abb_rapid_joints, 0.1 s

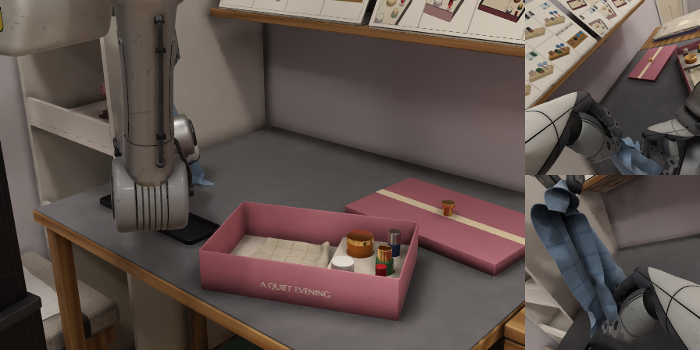R joints -4 -1 -47 89 -12 -30 77, 463 148 77, 5 79 -62, 99 -11 -5, 13, tips 16 35 134, 25 65 135, 7 64 135, -11 43 71. L joints 30 56 -56 138 31 -67 42, 484 142 267, 1 0 -100, -76 64 -1, 0, tips 18 -45 133, 26 -59 135, 6 -58 134, -11 -46 60. Torso joints 924. Base. Camera -557 -818 595, 77 52 -37, 55 -83 -3
T_ROB_R: MoveAbsJ [-3.5,-1.4,-47.3,89.4,-11.9,-29.9,77.3], vmax, fine, tool0;
T_ROB_R: g_MoveTo 13.1;
T_ROB_R: Set_thumb [16.0,35.1,134.4];
T_ROB_R: Set_index [25.4,64.7,135.4];
T_ROB_R: Set_middle [6.9,64.0,135.0];
T_ROB_R: Set_ring [-10.8,42.9,71.2];
T_ROB_L: MoveAbsJ [30.5,56.0,-56.5,137.8,30.7,-66.7,41.8], vmax, fine, tool0;
T_ROB_L: g_MoveTo 0.0;
T_ROB_L: Set_thumb [17.8,-45.3,133.1];
T_ROB_L: Set_index [25.9,-59.3,135.0];
T_ROB_L: Set_middle [6.3,-57.8,134.2];
T_ROB_L: Set_ring [-11.4,-46.5,60.0];
Set_torso [924.2];
Set_base [0.0,0.0,0.0];

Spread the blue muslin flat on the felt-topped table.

T_ROB_R: g_MoveTo 7.5;
T_ROB_R: Set_thumb [16.0,37.1,134.4];
T_ROB_R: Set_index [25.4,63.7,135.5];
T_ROB_R: Set_middle [6.9,63.0,135.0];
T_ROB_R: Set_ring [-10.8,43.9,71.2];
T_ROB_L: Set_thumb [17.7,-52.7,130.8];
T_ROB_L: Set_index [24.7,-54.3,133.2];
T_ROB_L: Set_middle [6.1,-54.3,132.4];
T_ROB_L: Set_ring [-11.6,-46.6,60.8];
